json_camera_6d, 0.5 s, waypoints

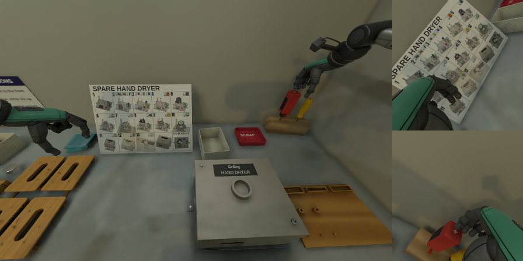R 437 -166 539, 0 75 66, 10 -65 75, 65, tips 15 7 124, 21 87 125, 4 88 125, -13 89 122, -28 90 109. L -371 34 387, 0 75 66, -46 59 -67, 64, tips 15 -8 125, 23 -86 126, 6 -87 126, -10 -41 66, -21 -39 60. Base. Camera 481, 0 -75 -66
{"right": {"position": [0.437, -0.166, 0.539], "rotation": [-0.995, -0.067, 0.074, 0.100, -0.654, 0.750], "gripper": 0.065, "thumb": [0.015, 0.007, 0.124], "index": [0.021, 0.087, 0.125], "middle": [0.004, 0.088, 0.125], "ring": [-0.013, 0.089, 0.122], "little": [-0.028, 0.090, 0.109]}, "left": {"position": [-0.371, 0.034, 0.387], "rotation": [0.889, 0.302, -0.343, -0.457, 0.588, -0.667], "gripper": 0.064, "thumb": [0.015, -0.008, 0.125], "index": [0.023, -0.086, 0.126], "middle": [0.006, -0.087, 0.126], "ring": [-0.010, -0.041, 0.066], "little": [-0.021, -0.039, 0.060]}, "base": [0.000, 0.000, 0.000]}

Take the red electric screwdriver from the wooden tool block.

{"right": {"position": [0.437, -0.188, 0.571], "rotation": [-0.995, -0.068, 0.073, 0.100, -0.658, 0.746], "gripper": 0.061, "thumb": [0.015, 0.009, 0.124], "index": [0.021, 0.084, 0.125], "middle": [0.004, 0.085, 0.125], "ring": [-0.013, 0.086, 0.122], "little": [-0.028, 0.087, 0.109]}, "left": {"position": [-0.371, 0.034, 0.387], "rotation": [0.889, 0.302, -0.343, -0.457, 0.588, -0.667], "gripper": 0.064, "thumb": [0.015, -0.007, 0.125], "index": [0.023, -0.085, 0.126], "middle": [0.006, -0.087, 0.126], "ring": [-0.010, -0.041, 0.066], "little": [-0.021, -0.039, 0.060]}, "base": [0.000, 0.000, 0.000]}
